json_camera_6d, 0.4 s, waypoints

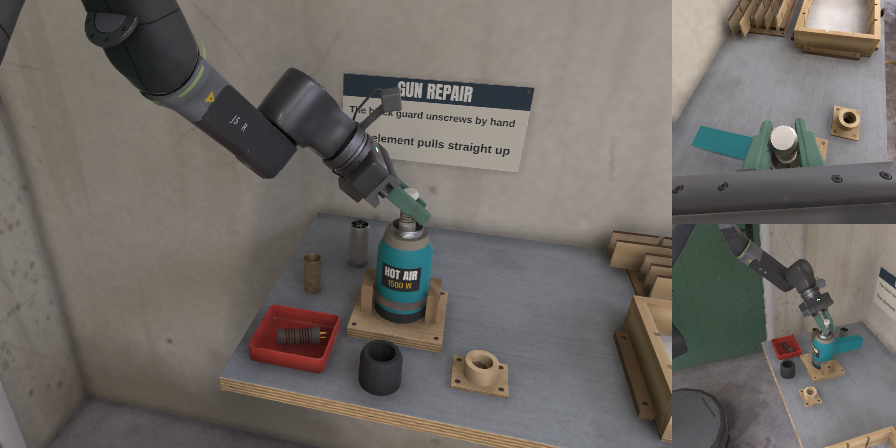R 116 -21 752, 73 57 38, 7 49 -87, 23. Camera 539, 1 -87 -49
{"arm": {"position": [0.116, -0.021, 0.752], "rotation": [0.678, -0.661, -0.321, 0.066, 0.490, -0.869], "gripper": 0.023}}

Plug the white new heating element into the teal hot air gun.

{"arm": {"position": [0.115, -0.013, 0.755], "rotation": [0.680, -0.660, -0.320, 0.066, 0.490, -0.869], "gripper": 0.012}}
